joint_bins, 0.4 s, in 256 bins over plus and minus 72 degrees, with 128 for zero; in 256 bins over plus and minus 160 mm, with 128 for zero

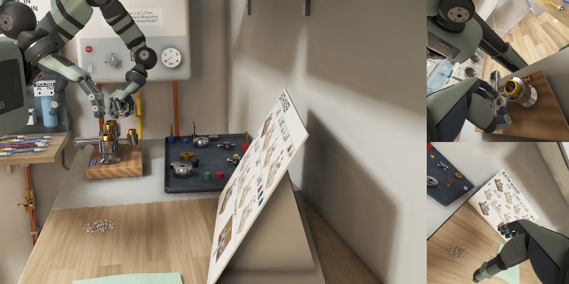R joints 157 51 61 137 73 -9 -7, 402 -210 248, 0 0 -100, 100 0 0, 81, tips 13 -10 103, 18 89 104, 3 90 105, -11 90 102. L joints 136 0 -50 116 -67 -56 -131, 313 307 120, 2 1 -100, 65 76 2, 12, tips 14 -22 90, 15 -55 92, 5 -38 53, -8 -36 47. Torso joints 767. Base. Camera 804 -1101 433, -14 96 -26, 99 14 -2

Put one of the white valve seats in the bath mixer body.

128 128 128 128 128 128 128 255 128 128 128 128 128 128 128 128 128 128 128 128 124 119 120 140 133 130 103 0 128 128 128 128 128 128 128 128 128 128 128 128 128 128 128 128
